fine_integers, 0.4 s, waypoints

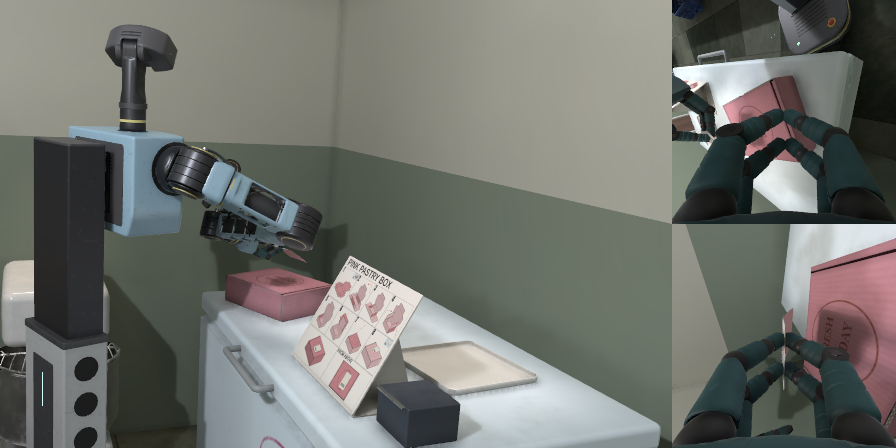R 481 -33 183, 94 -1 -34, -34 -1 -94, 0, tips 19 -5 131, 19 6 131, -19 5 131, -19 -7 130. L 495 175 169, -23 -52 -82, 33 75 -57, 0, tips 18 6 130, 19 -7 130, -19 -5 130, -19 8 130. Base. Camera -828 -1597 612, 69 70 -17, 72 -69 6
48115,-3328,18343,-14681,14527,-10403,0,1866,-521,13123,1857,595,13110,-1857,471,13076,-1857,-671,13029,49540,17458,16938,-5966,-28202,8836,0,1844,604,13034,1857,-710,13047,-1857,-510,13026,-1857,809,13023,0,0,0

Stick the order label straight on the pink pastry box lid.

47351,-1689,17901,-14761,14421,-10085,0,1863,623,12526,1857,-1031,12266,-1857,-999,12294,-1857,739,12301,49526,17453,16949,-5963,-28200,8836,0,1844,425,12987,1857,-405,12868,-1857,-147,12890,-1857,467,12873,-10,-10,1
